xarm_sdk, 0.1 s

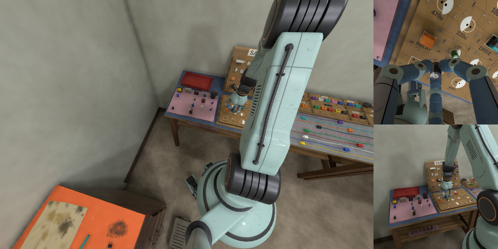R 279 -330 70, 1 1 -100, -74 -68 -1, 11, tips 0 -14 146, 12 7 146, -11 7 146. Base. Head -32 61. Camera 29 175 728, 41 -26 -87, -53 -85 0
arm.set_servo_cartesian([278.6, -330.4, 69.7, -179.3, 0.2, -47.3])
arm.set_gripper_position(65)
arm.move_thumb(0.0, -13.8, 145.8)
arm.move_index(11.8, 6.6, 145.7)
arm.move_middle(-11.3, 6.6, 146.1)
base.move(0.0, 0.0, 0.0)
head.move(-31.9, 61.0)

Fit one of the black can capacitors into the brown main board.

arm.set_servo_cartesian([241.6, -378.9, 66.9, -179.7, 0.1, -47.4])
arm.set_gripper_position(0)
arm.move_thumb(0.0, -5.9, 141.9)
arm.move_index(1.7, 0.6, 139.9)
arm.move_middle(-0.5, 0.5, 140.2)
head.move(-31.9, 60.9)
